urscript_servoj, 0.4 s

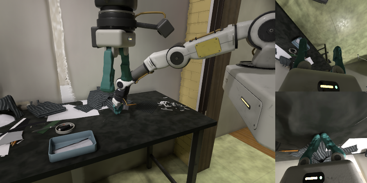R joints 10 101 -11 25 5 36 21, 635 -332 16, 28 -17 -95, 52 86 0, 0. L joints -11 10 -7 121 1 50 3, 401 153 330, 0 0 -100, 0 100 0, 72. Torso joints 739. Camera 270 434 405, 29 -91 -30, -95 -31 2
servoj([0.1803, 1.7629, -0.1945, 0.4343, 0.0947, 0.6363, 0.3608]) # right
rq_move(253) # right
servoj([-0.1892, 0.1658, -0.1227, 2.1056, 0.0252, 0.8720, 0.0524]) # left
rq_move(0) # left
set_torso([0.739])

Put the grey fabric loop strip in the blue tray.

servoj([0.1503, 1.4568, -0.1766, 0.8354, 0.1000, 0.5414, 0.3206]) # right
rq_move(255) # right
servoj([-0.1900, 0.1619, -0.1225, 2.1097, 0.0245, 0.8712, 0.0535]) # left
